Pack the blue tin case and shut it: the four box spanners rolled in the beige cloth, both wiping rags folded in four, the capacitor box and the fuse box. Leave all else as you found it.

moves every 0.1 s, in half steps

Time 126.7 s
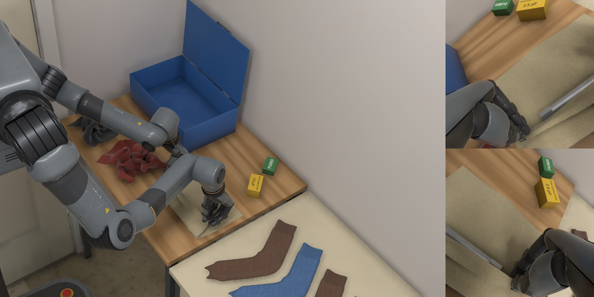C545 R510853528466591476574541553000t515541624i524551625m506551625r487548621e453781458 L481853567466591476426458447000t512456623i523456623m506445627r487453621e392778582

hold
hold
hold
R502500500t505528487i499483492m500492495r500501500 L502500502t508474488i499510495m500513493r500498500
Rt503512494i500496497m500502498r499508501 L504498503t506490495i500497500m500502496r499490501
R504498503t502491499i501512500m500513500r498518501 L504498503t503511500i501484503m500493497r498481500
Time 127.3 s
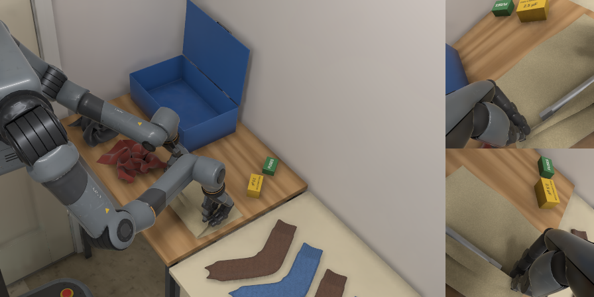C545 R510853528466591476574541553000t515541624i524552625m506552625r487549621e453781458 L482852567466591476426459447000t512456623i523455623m506444627r487450621e392778582

R505498505t501483500i501514500m500517500r498521500 L503498505t504516501i502476502m500488499r498480500
R505498505t502480501i502518500m500514500r499516500 L505498505t503518500i502476501m500488498
R505496505t500487501i501512500m500510500r499508499 L506498503t502515501m500490500
R506496503t500495500i501506500m500504500 L506496503t501508500i500495500m500496499r500497500
R506498503i500501500 L506496503
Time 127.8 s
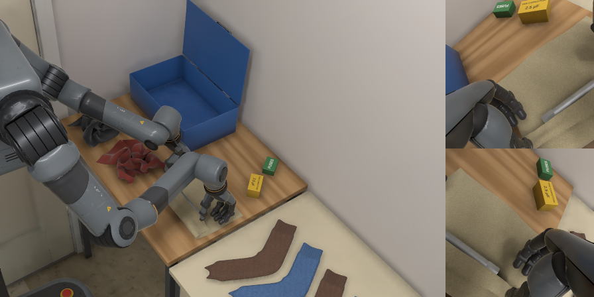C545 R512852529466591476574541553031t517523624i526570625m506570625r485570621e454781459 L483852568466591476426459447030t516476624i526429624m506430625r485430621e393777582

R504498503t500501500 L504498503
R503498505 L504500503
hold
hold
hold
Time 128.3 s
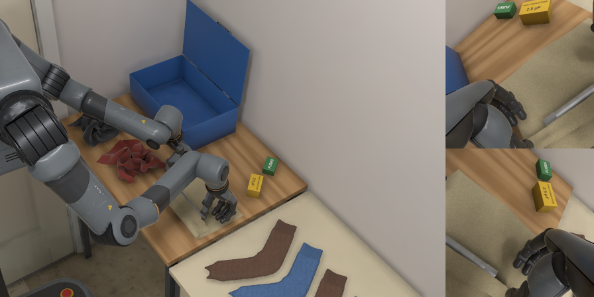C545 R512852530466591476574541553030t517524624i526570625m506570625r485571621e455781460 L484852569466591476426459447030t517476624i526430625m506430624r485429621e394777582

R506492503 L506492503
R511484508 L513482508
R518474513500500498500 L518474513500500498500
R522468516503500494500 L520470516503500494500
R520464514509500485500 L520462516511500486500
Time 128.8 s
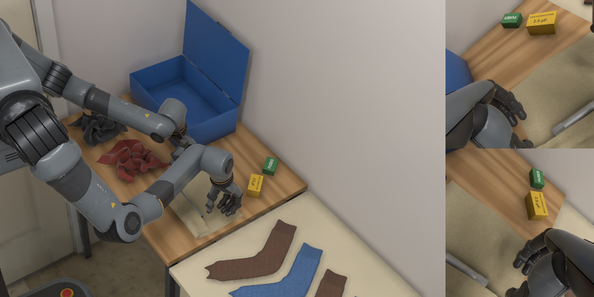C545 R517846533470593478575537554030t517524624i526570625m506570625r485571621e457779461 L488846572470593478425462446030t517476624i526430625m506430624r485429621e395775583

R512460510516500478500 L514460513518500479500
R507466505516500478500 L507466507516500478500
R506474503511500484500 L506474503511500484500
R504486503506500491500 L504488501506500491500
hold
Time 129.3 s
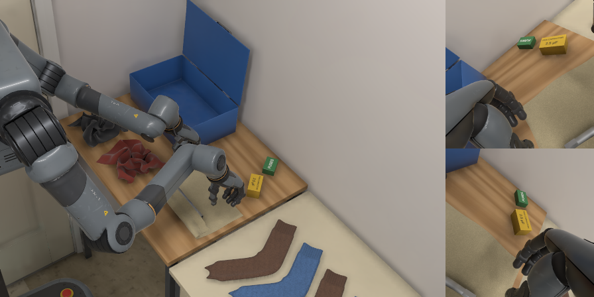C545 R519839534484598488580520557030t517524624i526570625m506570625r485571621e453781455 L491839573484598488420480443030t517476624i526430625m506430624r485429621e390777586

hold
hold
R491504494503500496500t500503500i500497500m500497500r500498500 L491502496502500498500t500497500i500504500m500502500r500504500
R484508489505500493500t500509500i499492500m500492500r501492500 L483506491507500493500t500491500i499509500m500508500r501509500
R477512482508500489500t500503500i500498500m500499500r501494500 L476510486510500490500t500497499i500502499m500501500r501506500e471512505
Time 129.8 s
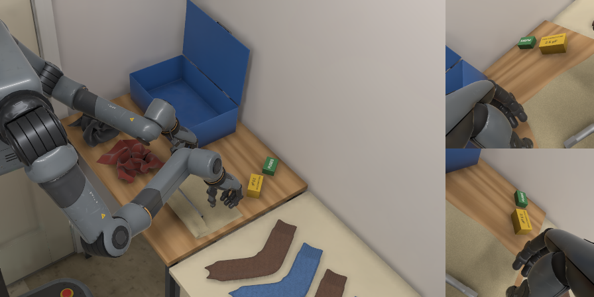C545 R518840533486598490580517557024t517526624i525567625m506567625r486568621e451782453 L489840573486598490420483443024t517474624i525433625m506432624r486433622e388778586

R473512479510500488500t501512497i500494498m500497499r501493500 L471512481510500488500t501488497i500506498m500503499r500505499e465514504
R472514477511500486500t500503500i500496500m500496500r500498500 L469516480511500486500t500498500i500505500m500503500r500504499e460516499
R471516479511500486500t499503500m500495500r500496500 L469516480511500486500i500503501r500504500e460514497
R471516479511498486500t499500501m500496500r500497500 L469516480511500486500t500501502i500502501m500504501
R471516479511498486500t500503499i500498499 L471514481509500485500t500498501i500502500m500504500
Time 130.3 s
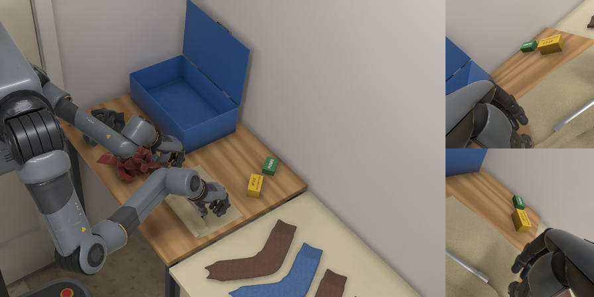C545 R511844528500600500581501558012t517533623i525561625m506561624r486561621e438784443 L482844568499600500419499442014t517468623i525439625m506438625r486440621e378782586

R471518479510500488500t501514496i499492498m500496499 L471518481508500487500t501492498i499506498m500502499
R473520481508500489500t500501500i500499500m500499500 L473522481508500489500t500498500i500501500m500502500
R478526484t501506498i500496499m500498499 L478526486
R482530487t499493502i500503501m500501501 L482528489502500498500
R487526492m500500501 L487524492
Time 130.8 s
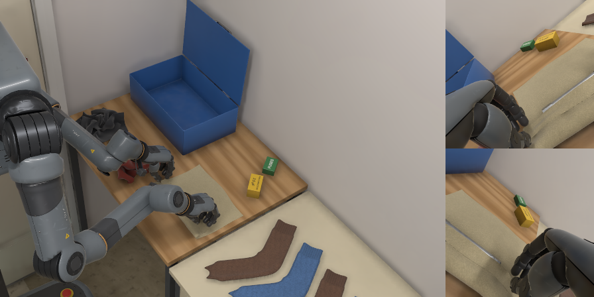C545 R504851523507600505581491558004t517538622i524558624m506559624r486560621e428785438 L475850563507600506419509442008t517466624i525441625m506441625r486440621e371784584

R491518494i500502501m500500501 L491520494
R496510497
hold
R500500500
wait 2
R500502500 L500504500
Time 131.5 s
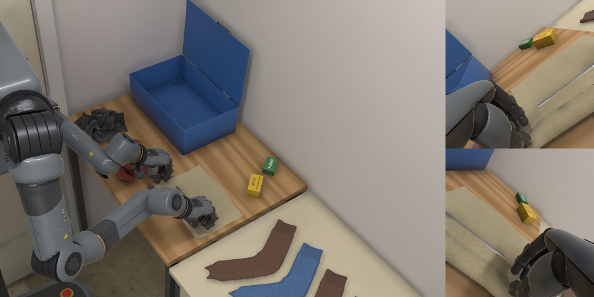C545 R503853522507600505581491558008t516535623i525559625m506559625r486560621e426785438 L474852563507600505419509442009t517466624i525441625m506441625r486440621e370785583

R498506500 L498508500
R498510502 L498510500
R498514502 L500512500
R498514502 L500514500
R498514500 L500514500
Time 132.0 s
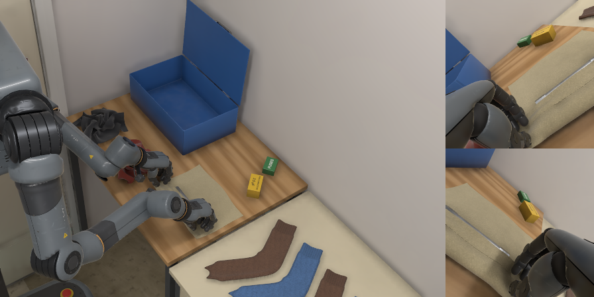C545 R503856523507600505581491558008t516535623i525559625m506559625r486560621e426785440 L474856563507600505419509442009t517466624i525441625m506441625r486440621e371785582

R498512500 L500510500
R500508500 L500508500
hold
hold
R502500500t501498500i500502500m500502500r500502500 L502502502t500502500i500499500m500499500r500499500
R504500503t501491500i501507500m500507500r499507500 L506502503t500508500i501493500m500493500r499493500
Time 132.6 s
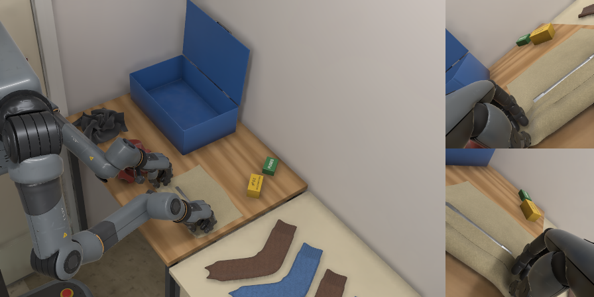C545 R503857522507600505581491558009t517534623i525559625m506559625r486560621e426786441 L474857563507600505419509442008t517466624i525441625m506441625r486440621e371785582

R505502505500500502500t501484500i501513500m500512500r499509500 L506502503498500502500t500516500i501488500m500488500r499492499
R507502505t500481500i502517500m500512500r499514500 L505502505t500522499i502484500m500485500r499488500
R506500503t500483500m500513500 L505500505t500523498i501487500m500487500r499490500
R504502503498500502500t499486500m500509500r499510500 L506502503500500502500t500519498i501492500r499489500e509496506
R506502503i500503500 L506502503t500513499m500496500
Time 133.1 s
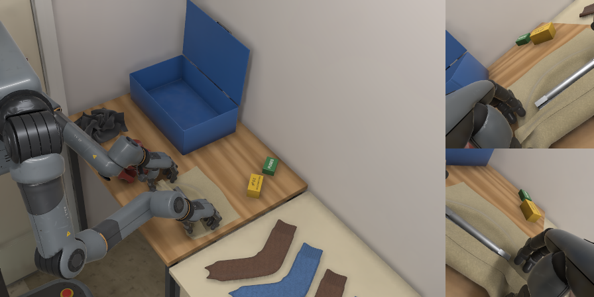C545 R504857524506600504581493558046t517514623i526577625m506576625r485576621e428786442 L476857564506600504419507442050t517490622i526423625m506423625r485426621e373785582

R506502503t499493500 L505500505t500507500i500501500m500501500r500497500
R506502503500500502500t499496500 L505500505498500502500t500492501i500505499m500503499r501506500
R506502503t499498500 L506500503t501480501i499509499m500506499
R506500503t500501500 L506500503t501470497i499513497m500507498
R506500503500500500500t500502500 L507500505t501475497i499511498m500507499r500503500
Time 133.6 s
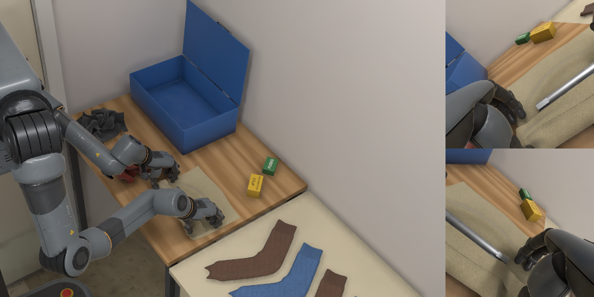C545 R506857525504600503581494558053t517509623i526578625m506578625r485579621e430786443 L477857565505600503419506442033t517478623i526431624m506427624r485428621e374784583

R506500503t500504500 L507500505500500502500t499507501i501491501m500494501r499493500
R505500505498500502500t500504500 L506500503
R504500503t500505500
Lt500508500
Lt500505500
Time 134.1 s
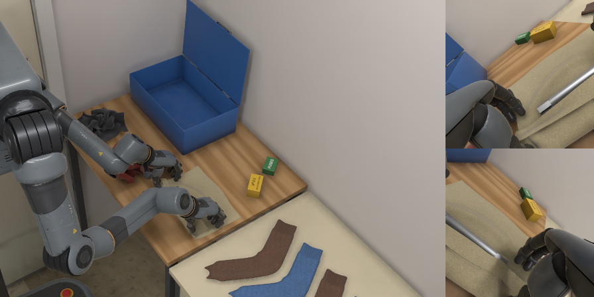C545 R507858525503600502581496558049t517513623i526578625m506578625r485579621e431786444 L478857565504600503419505442044t516483624i526423625m506422625r485422621e375784583

R500500500
L500500500t500503500
hold
hold
R500492500 L500492500
R500480500 L500480500t501500501
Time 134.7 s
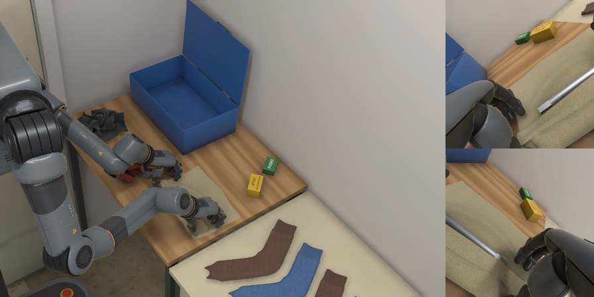C545 R507857525504600502581496558048t517515623i526578625m506578625r485579621e431786443 L478856565504600503419505442048t517487623i526422625m506422625r485421621e375784583

R500482500 L500482500t500499500
R498492500 L500492500t500498500
hold
hold
Rt500501500i500499500m500499500r500499500 L498500500t500499500i500501500m500501500r500501500
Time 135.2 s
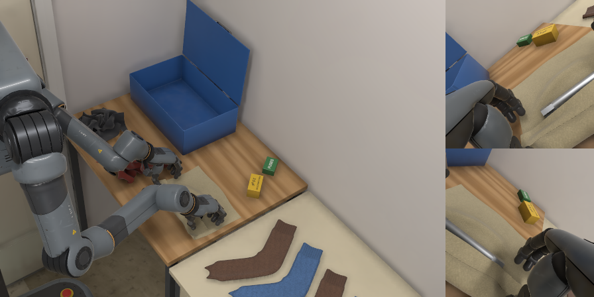C545 R507855525504600502581496558047t517515623i526578625m506578625r485579621e431786442 L478854566504600503419505442047t517485623i526422625m506422625r485421621e375784583

R496500499t500507500i499494500m500493500r501494500 L496500497t500493500i499506500m500507500r501507500
R494500497t500512500i499488500m500488500r501488500 L495500495498500502500t500488500i499512500m500512500r501512500
R493500495500500502500t500511500i499488500m500488500r501488500 L495500495t500488500i499512500m500512500r501512500
R493500495t500510500i499488500m500487500r501488500 L495500495t500490500i499512500m500512500r501512500
R493500495t500509500i500495500m500494500r501493500 L493500495t500490500i500505500m500505500r500505500
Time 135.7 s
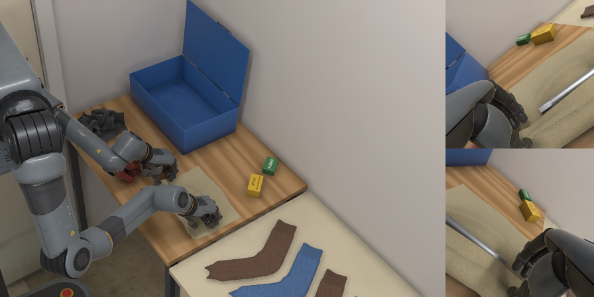C545 R505855524503600502581496558020t517528623i525564625m506563625r486564621e430785441 L477854564503600502419504442019t517472624i525437625m506437625r486436621e374784583

R493500495t500508500i500495500m500494500r500495500 L493500495500500502500t500495500i500505500m500505500r500505500
R493500495498500502500t500502500i500496500r500496500 L493500495t500497500i500503500m500503500r500503500
R493500495t500501500i500498500m500499500 L493500493i500502500m500501500
R493500495t500504499i500497499m500498499 L493500493498500502500t501492498i500505499m500503499r500502500
R493500495500500502500t500501500i500499500m500500499 L495500495t500499500i500501500m500501500
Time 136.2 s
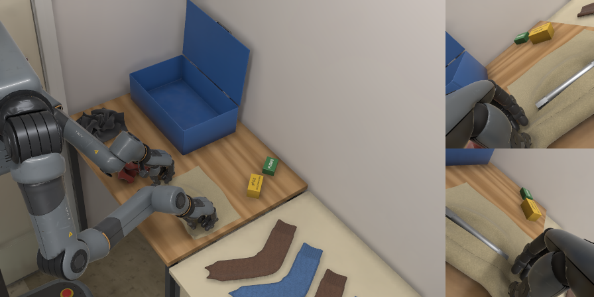C545 R503855523502600501581498559009t517534623i525559624m506559625r486559621e429785440 L475854563502600501419502442007t517465623i525442624m506440624r486440621e372784583

R493500495t500502499i500498499m500499499 L495500495t500494498i500504499m500503499
R495500495t501505498i500496499m500498499 L495500495t499502501i500499500m500500501
R496500497t501509497i500494498m500497499 L496500497500500502500t500501501
Lm500499500
hold
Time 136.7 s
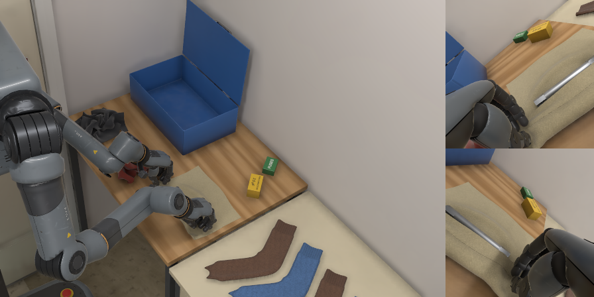C545 R502855522501600501581498559000t518542621i524554623m506556623r486559621e428785439 L474854562501600501419501442008t517465624i525441624m506441624r486441621e372785583

Rt500502500
Rt499492502i500504501m500502501
Rt499493503i500505502m500503502
R500506500m500503501 L498506500
R500514500 L498512500
R500516500 L500516500
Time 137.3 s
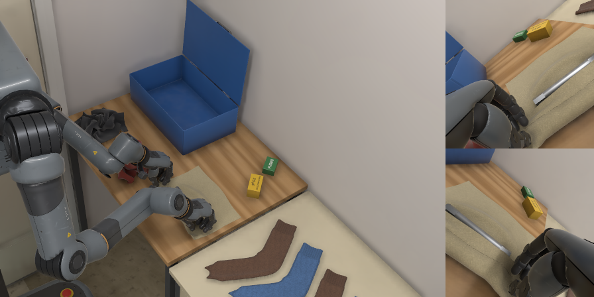C545 R502856522501600501581498559008t517535624i525559625m506559624r486559621e428785440 L473856562501600501419501442008t517465624i525441624m506441624r486441621e372785582

R500514500 L500516500
R500508500
hold
L500504500
Li500499501m500500501
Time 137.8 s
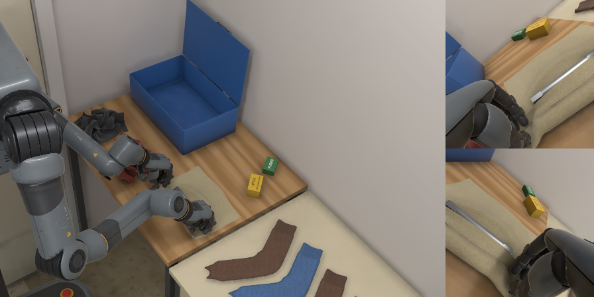C545 R502858522501600501581498559008t517535624i525559625m506559624r486559621e428785440 L474857562501600501419501442007t517465624i525441624m506441624r486441621e372785582

Rt500497500i500503500m500502500r500503500 Lt500504500i500496501m500497501r500497500
R502504500t501490500i501510500m500508501r499508500 L502504502t500510500i501489501m500490501r499492500
R504504503t501483499i502517499m500513500r499512500 L503504505t500518499i502482500m500484500r499492500
R506502503t501476499i502523499m500516500r499516500 L505504505t500524498i502476499m500481500r499488500
R505502505t500477499i502521499m500516500r499510500 L507504505t500515499i502478498m500479499r499490500
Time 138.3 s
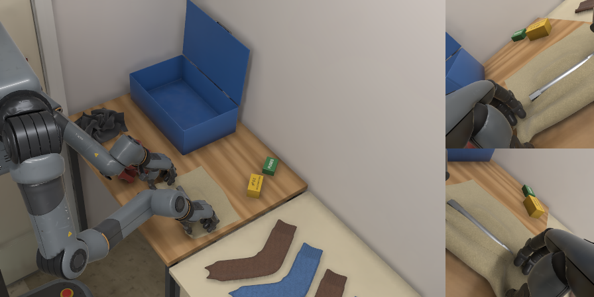C545 R503858522501600501581498559034t518522623i526574624m506571624r485571621e429785441 L474857562501600501418501442036t517481623i526427624m506428624r486432621e373785581

R507502505t500482499i501515499m500512500r499507500 L507502507t500505500i502483498m500483499r499490500
R505502505t499489499i500501500m500509500r500503500 L505502507t500498501i501491499m500487499
R506502503t500505501i500495501m500499500r500498500 L505502505i499505501m500494500e507496507
R506502503t500521500i499488501m500493500 L506502503i499510502m500499501
R506502503t501532497i499484499m500489499 L505502505t500498500m500502501
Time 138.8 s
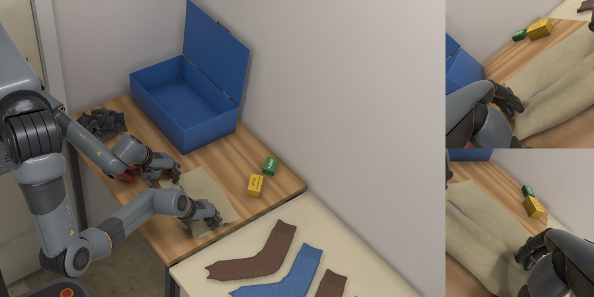C545 R504858524501600501581498559052t517511623i527581624m506578624r485575621e430786442 L476858563501600501419501442056t517486623i527416624m506412623r485422621e375784582

R506502503t502531494i499485498m500491498 L505502505i499506501m500504502
R507502505t502520495i499488498m500492498r500496500 L505502505i500505500m500505501
R507500505t500505500i500495500m500494500r501493500 L505502505m500505501
R506498503t499495503i500499501m500496501r501492500 L505502505i500503500m500505501
R506500503t499492503m500497501r501493500 L504502503m500504501
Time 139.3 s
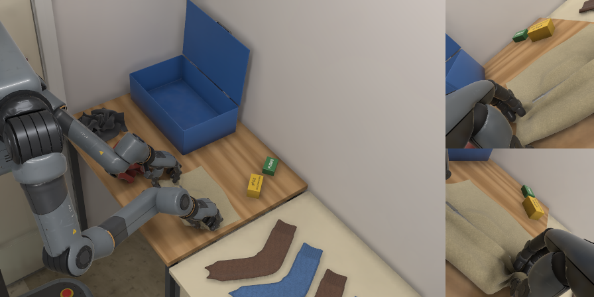C545 R506858525501600501581498559013t518536621i525566623m506566623r486567621e431786443 L477857565501600501418501442045t517484623i526424625m506420625r485422621e376784583

Rt499494502m500497501r501494500 Li500499500m500503501
Rt499495502i500501501r500495500 L500504500
Rt499496502m500499501 L500504500t500501500m500502500
R500500500r500498500 Li500499500
Rm500499501r500498500
R500500500i500499500 L498502500
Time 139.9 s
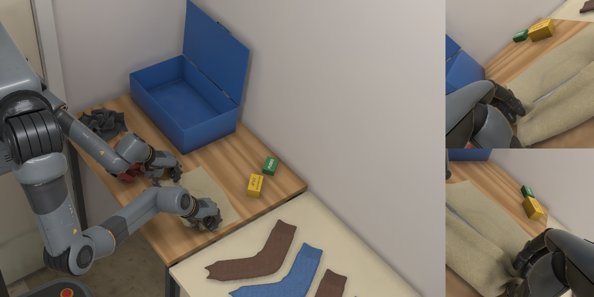C545 R506858525501600501581498559019t517530623i525567624m506563624r486561621e432786444 L478857565501600501419502442046t517485623i526423625m506423625r485422621e376784582

R500492500r500499500e507496493 L498492500
R500480500t500498500m500502500r500503500 L498480500
R500464498500500500500m500503500r499506500 L497466504m500499500
R501456494m500503500 L494456509
R503452494m500502500 L492450513
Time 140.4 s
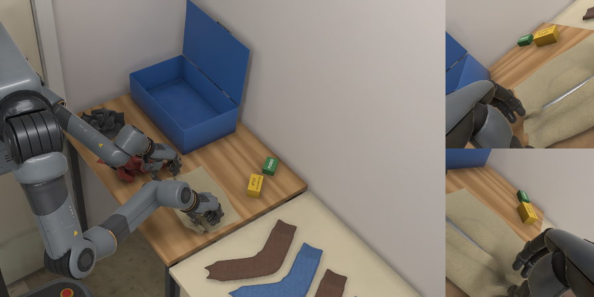C545 R506850524501600501581498558022t517528623i525566624m506565625r486566621e433784440 L477849566501600501419501442046t517485623i526422625m506422625r485422621e374783585

R505454493 L489454516
R505462493 L491462515
R503470494 L494472511500500500500e493494517
R503484496 L497484506
hold
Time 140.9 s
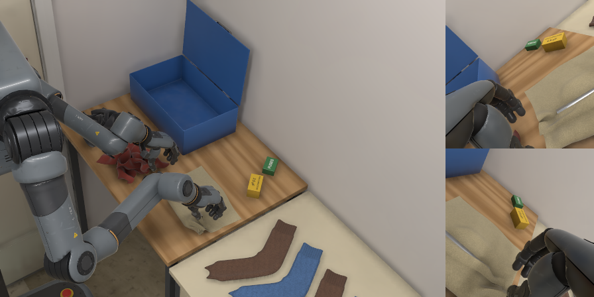C545 R507842522501600501581499559022t517528623i525566624m506566624r486566621e434783437 L475841569501600501419501442046t517485623i526422625m506422625r485422621e371782589

hold
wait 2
Rt512505501i501510501m500504501r500501500
Rt537521494i503532500m500524505r499512502
Rt550540479i506557488m500555499r497538501
Rt540554463i507562475m500569486r494563487
